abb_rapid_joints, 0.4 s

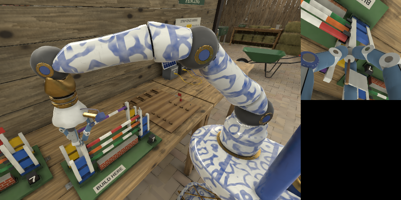R joints -57 44 -7 57 2 78 -41, 421 466 1060, 7 -1 -100, -4 100 -2, 10, tips 0 -13 147, 9 5 147, -13 7 147. Torso joints 553. Base. Camera 37 543 1407, 59 -61 -53, -72 -69 0
MoveAbsJ [-57.4,43.5,-7.5,57.2,1.7,77.9,-40.7], vmax, fine, tool0;
g_MoveTo 10.1;
Set_thumb [0.0,-13.4,146.8];
Set_index [9.4,5.3,146.6];
Set_middle [-13.2,7.2,146.6];
Set_torso [553.4];
Set_base [0.0,0.0,0.0];

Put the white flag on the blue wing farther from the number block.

MoveAbsJ [-57.4,43.5,-7.5,57.3,1.7,77.8,-40.8], vmax, fine, tool0;
g_MoveTo 12.3;
Set_thumb [0.0,-15.0,146.8];
Set_index [11.0,6.4,146.7];
Set_middle [-14.5,8.0,146.8];
Set_base [0.0,0.2,0.0];
